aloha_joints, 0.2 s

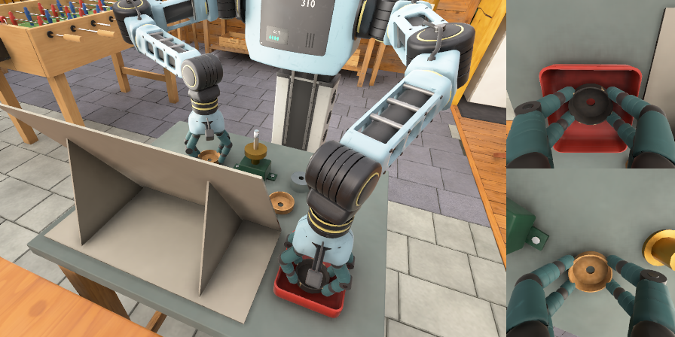R joints 81 34 -96 108 -100 82 -56, 418 -85 18, 0 0 -100, 65 -76 0, 40, tips 19 -28 131, 19 28 131, -19 28 131, -19 -28 131. L joints 90 27 -110 48 -76 75 -65, 616 260 21, 0 0 -100, 10 -100 0, 39, tips 19 28 130, 19 -28 131, -19 -28 131, -19 28 131. Torso joints 657. Base. Camera 900 278 458, -70 -34 -63, -46 89 3
[1.570, 0.465, -1.922, 0.844, -1.331, 1.308, -1.127, 0.35, 0.019, 0.028, 0.130, 0.019, -0.028, 0.131, -0.019, -0.028, 0.131, -0.019, 0.028, 0.131, 1.420, 0.600, -1.670, 1.884, -1.748, 1.437, -0.981, 0.36, 0.019, -0.028, 0.131, 0.019, 0.028, 0.131, -0.019, 0.028, 0.131, -0.019, -0.028, 0.131, 0.657, 0.000, 0.000, 0.000]

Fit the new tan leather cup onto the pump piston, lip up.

[1.571, 0.465, -1.922, 0.845, -1.331, 1.308, -1.126, 0.21, 0.019, 0.015, 0.127, 0.019, -0.008, 0.125, -0.019, -0.007, 0.125, -0.019, 0.009, 0.125, 1.420, 0.600, -1.670, 1.883, -1.747, 1.437, -0.982, 0.22, 0.018, -0.013, 0.126, 0.019, 0.002, 0.122, -0.019, 0.003, 0.123, -0.019, -0.002, 0.122, 0.657, 0.000, 0.000, 0.000]
